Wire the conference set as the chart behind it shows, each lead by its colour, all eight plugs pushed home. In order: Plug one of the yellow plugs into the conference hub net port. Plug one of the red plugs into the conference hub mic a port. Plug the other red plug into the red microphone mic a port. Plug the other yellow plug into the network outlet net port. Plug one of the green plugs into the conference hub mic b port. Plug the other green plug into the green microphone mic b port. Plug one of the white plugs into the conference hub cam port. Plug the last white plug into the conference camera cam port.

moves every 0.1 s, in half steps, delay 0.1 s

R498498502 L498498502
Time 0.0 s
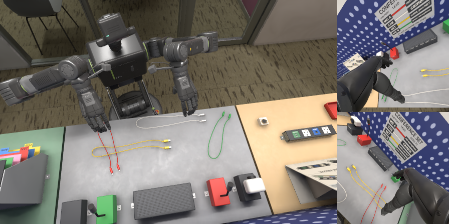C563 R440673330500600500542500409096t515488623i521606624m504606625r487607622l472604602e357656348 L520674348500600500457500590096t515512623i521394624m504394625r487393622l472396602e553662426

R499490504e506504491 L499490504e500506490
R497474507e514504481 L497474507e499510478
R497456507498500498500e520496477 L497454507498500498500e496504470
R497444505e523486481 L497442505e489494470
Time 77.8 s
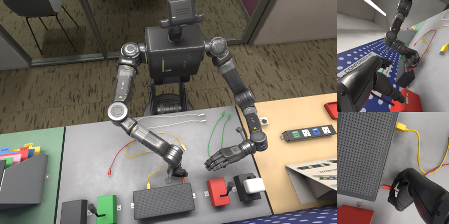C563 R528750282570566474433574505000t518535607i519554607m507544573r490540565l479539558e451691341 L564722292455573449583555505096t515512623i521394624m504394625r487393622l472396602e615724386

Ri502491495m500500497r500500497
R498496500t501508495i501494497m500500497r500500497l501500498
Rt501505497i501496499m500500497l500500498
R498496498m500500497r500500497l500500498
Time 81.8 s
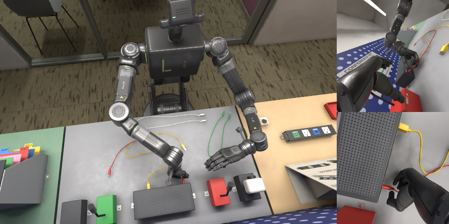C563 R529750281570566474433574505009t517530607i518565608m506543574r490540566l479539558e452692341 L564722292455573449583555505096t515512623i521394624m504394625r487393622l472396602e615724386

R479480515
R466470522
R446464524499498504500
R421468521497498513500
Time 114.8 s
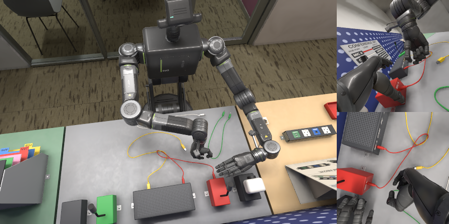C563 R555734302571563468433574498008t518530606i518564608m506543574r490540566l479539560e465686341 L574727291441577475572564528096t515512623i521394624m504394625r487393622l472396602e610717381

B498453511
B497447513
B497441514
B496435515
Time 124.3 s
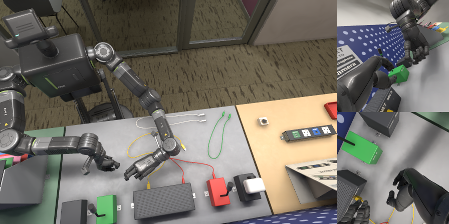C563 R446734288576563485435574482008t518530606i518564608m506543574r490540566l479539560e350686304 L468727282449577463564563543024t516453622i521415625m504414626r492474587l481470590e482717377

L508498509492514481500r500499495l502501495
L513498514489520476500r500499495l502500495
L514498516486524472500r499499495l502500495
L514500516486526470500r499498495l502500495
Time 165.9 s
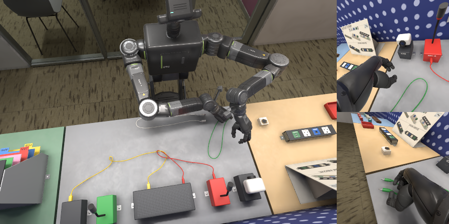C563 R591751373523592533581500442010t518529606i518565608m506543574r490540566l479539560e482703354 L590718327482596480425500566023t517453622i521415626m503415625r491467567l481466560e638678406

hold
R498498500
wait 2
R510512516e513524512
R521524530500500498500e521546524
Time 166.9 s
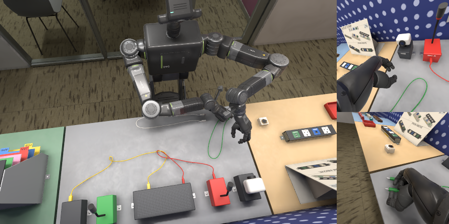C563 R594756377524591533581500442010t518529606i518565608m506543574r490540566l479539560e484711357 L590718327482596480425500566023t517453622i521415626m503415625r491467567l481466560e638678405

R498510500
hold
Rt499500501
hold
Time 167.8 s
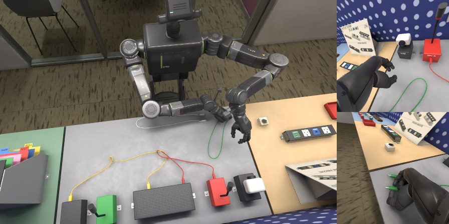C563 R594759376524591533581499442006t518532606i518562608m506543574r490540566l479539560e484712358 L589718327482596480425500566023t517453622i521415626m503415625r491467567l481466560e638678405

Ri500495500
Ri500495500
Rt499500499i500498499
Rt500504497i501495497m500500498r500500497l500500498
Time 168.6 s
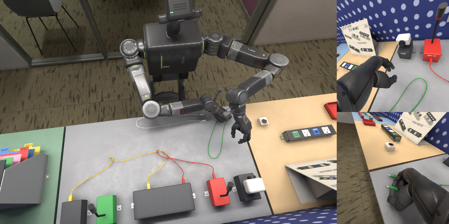C563 R594759376524591533581499442000t519535605i519557606m506543571r490540563l479539557e484712358 L589718327482596480425500566023t517453622i521415626m503415625r491467567l481466560e638678405

Rt500509496m500500497r500500497
Rm500500497r500500497l500500498
Rm500500497r500500497l500500498
hold
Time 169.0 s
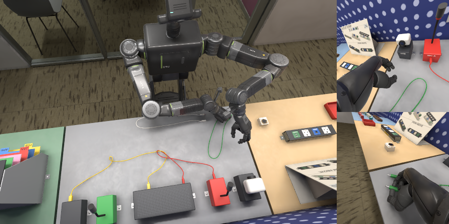C563 R594759376524591533581499442000t519535605i519556607m506543568r491540560l479539554e484712358 L589718327482596480425500566023t517453622i521415626m503415625r491467567l481466560e638678405

Rm500500497r499501498l500501498
hold
hold
R497498503m500501499r500501499l500501499
R497488503
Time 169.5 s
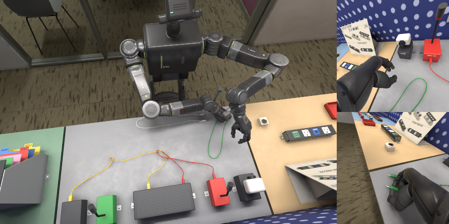C563 R594759376524591533581499442000t519535605i519556607m506543564r490541557l479540552e484712358 L589718327482596480425500566023t517453622i521415626m503415625r491467567l481466560e638678405

R497472503
R496454499502502500500t500508496i501493497m500501499r500502499l500501499
R486446483504510499500t499505498i500496498
R476446462510518498500t499504498i500497498
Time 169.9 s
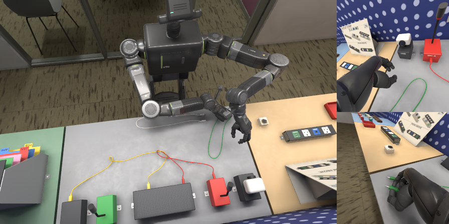C563 R593754376524591533581500441001t519535606i519556607m506545563r490542556l478542551e484710357 L590718327482596480425500566023t517453622i521415626m503415625r491467567l481466560e638678405

R463456442514528497500
R457464433516534497500t500504498
R454472430516536497500
R455472432518536496500
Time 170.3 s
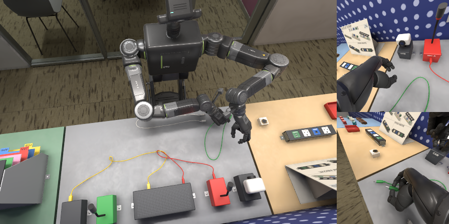C563 R587746365533588535568504427001t518535606i519557607m506545562r490543556l478542550e477707353 L589718327482596480425500566023t517453622i521415626m503415625r491467567l481466560e638678405

R454474430518536496500
R454472430518536496500
R454474430518538496500
R454474430518538496500
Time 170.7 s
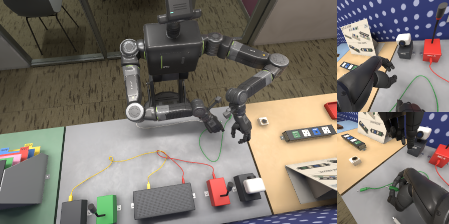C563 R580741352542583536551512415001t518535606i519557607m506545562r490543556l478542550e467707351 L589718327482596480425500566023t517453622i521415626m503415625r491467567l481466560e638678405

R454474430518538498500
R454472430518536498500 L505496503500500498500
R453472432518536496500e471498498 L540488508500496498500
R449476433516536497500 L581478515500492500500
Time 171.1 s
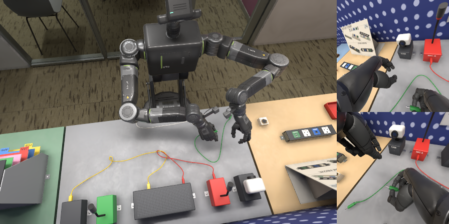C563 R571735336554577534525523406001t518535606i519557607m506545562r490543556l478542550e460706350 L590718327483596480425500566023t517453622i521415626m503415625r491467567l481466560e638678406

R443486443516536497500 L609472520500488500500
R434490449516536497500 L607472520500488500500
R421500455518538496500 L568482512500492500500
R412506460518538496500 L526490505
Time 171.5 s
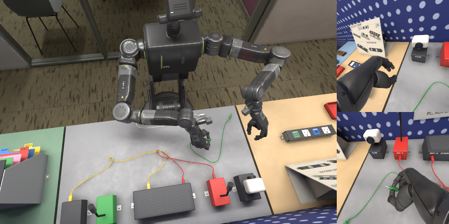C563 R560733325564572527502534406001t518535606i519557607m506545562r490543556l478542550e453706350 L610713330484596479420500560023t517453622i521415626m503415625r491467567l481466560e643678418

R407512465518536498500
R407512467518536498500
R407512469518536496500 L498498502
R410510470518536496500
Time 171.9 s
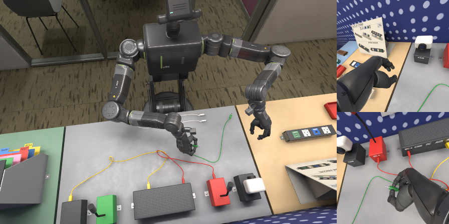C563 R542735317571568519480545413002t518535606i519557607m506545562r490543556l478542550e440708352 L611713330484596479420500560023t517453622i521415626m503415625r491467567l481466560e644678420

R407512469518536496500
R409510468518536496500
R405514467518538498500
R409512468518536498500
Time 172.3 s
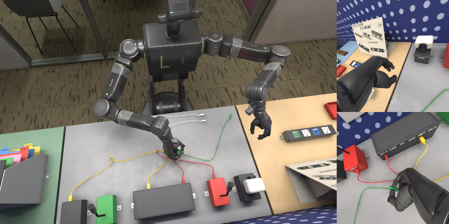C563 R525737310576564508461556427002t518535606i519557607m506545562r490543556l478542550e428709356 L612713330484596479420500560023t517453622i521415626m503415625r491467567l481466560e644678420

R409512468518536496500
R409510468518536496500
R407512469516538499500
R407510469516538499500
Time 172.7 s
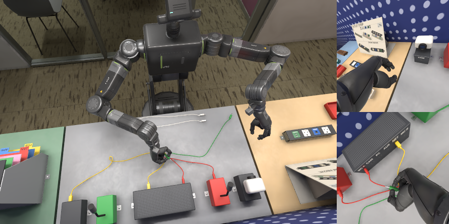C563 R507740303578562497446564446002t518535606i519557607m506545562r490543556l478542550e419709360 L612713330484596479420500560023t517453622i521415626m503415625r491467567l481466560e644678420

R409510468518538496500
R411510468518536496500
R411510468518536496500
R411512468518536498500
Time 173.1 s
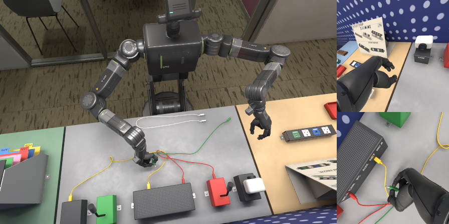C563 R490742296577562484437571469001t518535606i519557607m506545562r490543556l478542550e412708364 L612713330484596479420500560023t517453622i521415626m503415625r491467567l481466560e644678420

R412516461518536498500
R423520455516532497500
R450528447510522498500
R481530449504512499500
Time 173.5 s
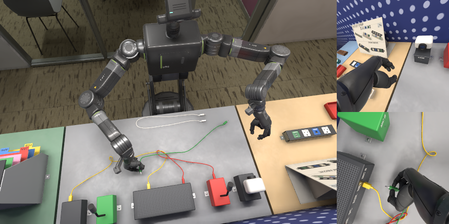C563 R475746288574563475434574490001t518535606i519557607m506545562r490543556l478542550e409707365 L612713330484596479420500560023t517453622i521415626m503415625r491467567l481466560e644678420

R501522465t502505498i501496499
Rt502506497i501495498
Rt501507496i501494497
Rt500504498i501496498
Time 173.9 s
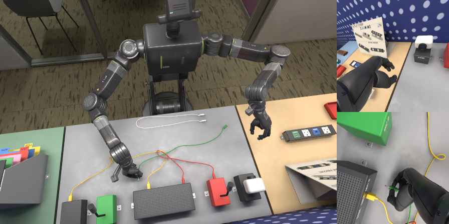C563 R473750281573563473433575495001t519535606i519557608m506545562r490543556l478542550e414708363 L612713330484596479420500560023t517453622i521415626m503415625r491467567l481466560e644678420

hold
hold
Ri500496498 L478506490496508501500
L453516479492518502500
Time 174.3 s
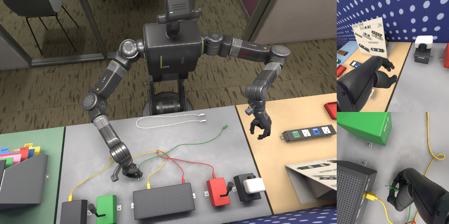C563 R473750281573563472433574495001t519535606i519557608m506545562r490543556l478542550e414708363 L611713330484596479420500560023t517453622i521415626m503415625r491467567l481466560e644678420

L426528469488530502500e490506473
L414534463486536503500
L405536459485540505500
L403538459485540505500
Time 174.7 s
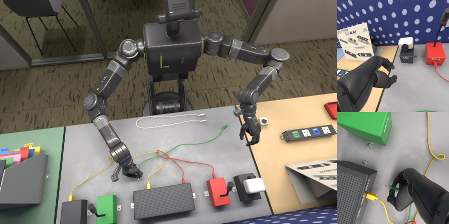C563 R473750281573563472433574495001t519535606i518557608m506545562r490543556l478542550e414708363 L597719323478594475433504574023t517453622i521415626m503415625r491467567l481466560e642679416

L405538457485538505500
L405538457485538505500
L405536457485540505500
L403536457483540506500e472526453
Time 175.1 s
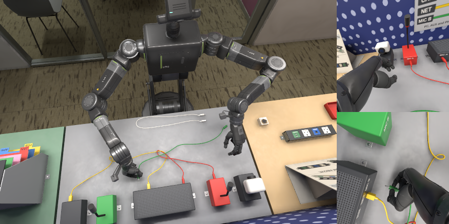C563 R473750281573563472433574495001t519535606i518557608m506545562r490543556l478542550e414708363 L578726314468591474455510589023t517453622i521415626m503415625r491467567l481466560e639684407

L405538457483540506500
L405538457483540506500
L407538456484540503500
L409536458484538503500
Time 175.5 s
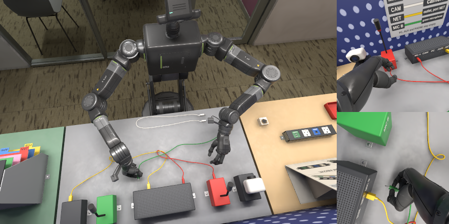C563 R473750281573563472433574495001t519535606i518557608m506545562r490543556l478542550e414708363 L559734305458587475480518596023t517453622i521415626m503415625r491467567l481466560e632690398

L418532462487534505500
L436522471489526504500
L464512483493514504500
hold
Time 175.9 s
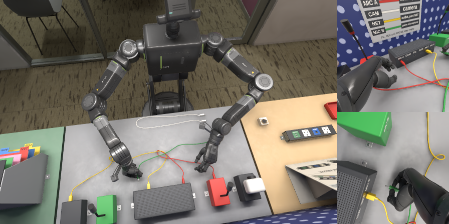C563 R472750281573563472433574495001t519535606i518557608m506545562r490543556l478542550e414708363 L544740298451584478500526597023t517453622i521415626m503415625r491467567l481466560e624695388

L500498500498500500500
hold
hold
hold
hold
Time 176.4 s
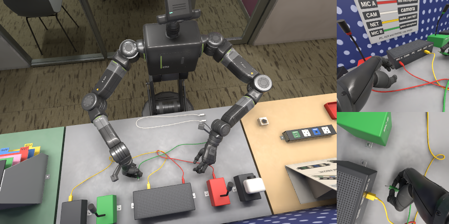C563 R472750281573563472433574495001t519535606i518557608m506545562r490543556l478542550e413708363 L543740298450584477501527596023t517453622i521415626m503415625r491467567l481466560e623696387

Rt499503499 L503498503
L505498503
hold
Rt500505498i501495497
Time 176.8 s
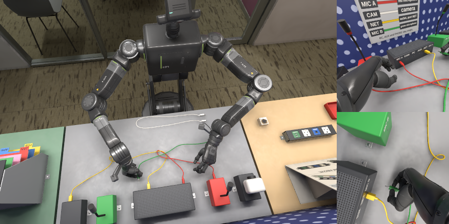C563 R472750281573563472433574495001t518535606i518557608m506545562r490543556l478542550e414708363 L544740298450584477501527596023t517453622i521415626m503415625r491467567l481466560e623696388

hold
hold
R504496489
R506496478
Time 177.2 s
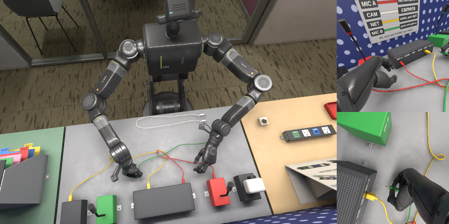C563 R472750281573563472433574495001t518535606i519557608m506545562r490543556l478542550e414708363 L544740298450584477501527596023t517453622i521415626m503415625r491467567l481466560e623696388

R508496470500502500500
R508496470
R508496470500502502500
R508494472
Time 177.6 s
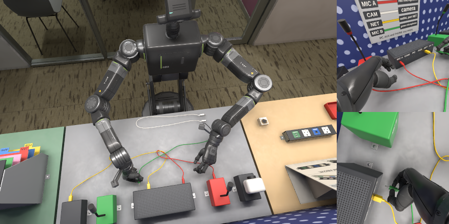C563 R474750275572563472433575496001t518535606i519557607m506545562r490543556l478542550e418707360 L544740298450584477501527596023t517453622i521415626m503415625r491467567l481466560e623696388

R506496480
R503496487
R500498492
R502496491
